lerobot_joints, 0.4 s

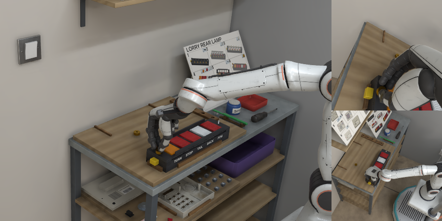R joints -31 2 110 -49 51 49, 583 224 99, 1 0 -100, 98 -19 1, 10, tips 22 56 173, 33 87 177, 9 88 177, -14 57 88, -30 58 78. Torso joints 384. Camera -462 1258 969, 63 -63 -45, -68 -73 7
{"j1.pos": -30.6, "j2.pos": 2.1, "j3.pos": 109.9, "j4.pos": -49.1, "j5.pos": 51.2, "j6.pos": 49.3, "grip.pos": 7, "thumb_x.pos": 21.9, "thumb_y.pos": 56.2, "thumb_z.pos": 173.2, "index_x.pos": 33.0, "index_y.pos": 86.6, "index_z.pos": 177.3, "middle_x.pos": 9.1, "middle_y.pos": 87.8, "middle_z.pos": 176.9, "ring_x.pos": -14.0, "ring_y.pos": 56.7, "ring_z.pos": 88.3, "little_x.pos": -30.5, "little_y.pos": 57.6, "little_z.pos": 78.1, "t1.pos": 383.7}

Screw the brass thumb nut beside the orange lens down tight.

{"j1.pos": -26.1, "j2.pos": 0.0, "j3.pos": 112.3, "j4.pos": -33.1, "j5.pos": 40.8, "j6.pos": 26.4, "grip.pos": 25, "thumb_x.pos": 21.4, "thumb_y.pos": 37.8, "thumb_z.pos": 177.4, "index_x.pos": 33.4, "index_y.pos": 91.5, "index_z.pos": 177.9, "middle_x.pos": 9.3, "middle_y.pos": 91.2, "middle_z.pos": 177.9, "ring_x.pos": -14.0, "ring_y.pos": 57.7, "ring_z.pos": 93.3, "little_x.pos": -30.3, "little_y.pos": 56.9, "little_z.pos": 81.8, "t1.pos": 383.5}
